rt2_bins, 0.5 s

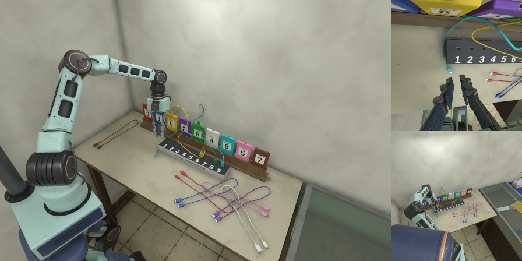R 509 103 129, -22 -23 -95, 51 -86 8, 18. Base. Camera -19 -635 865, 57 53 -62, 70 -72 3

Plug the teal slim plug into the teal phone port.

0 126 143 89 117 173 136 222 128 128 128
